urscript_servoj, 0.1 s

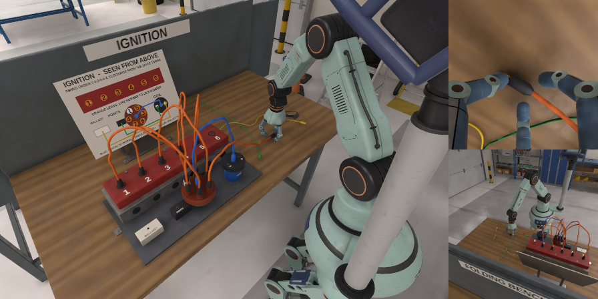R joints 33 32 109 3 30 -124, 380 -271 864, 0 -5 -100, 1 100 -5, 43, tips 0 -29 147, 26 15 146, -26 15 147. Torso joints 275. Base. Camera 32 579 1621, 43 -58 -69, -80 -60 1
servoj([0.5685, 0.5631, 1.9025, 0.0571, 0.5305, -2.1720])
rq_move(178)
set_thumb([0.000, -0.029, 0.147])
set_index([0.026, 0.015, 0.146])
set_middle([-0.026, 0.015, 0.147])
set_torso([0.275])
set_base([0.000, 0.000, 0.0000])

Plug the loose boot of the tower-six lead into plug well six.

servoj([0.5724, 0.5781, 1.8984, 0.0586, 0.5181, -2.1771])
rq_move(177)
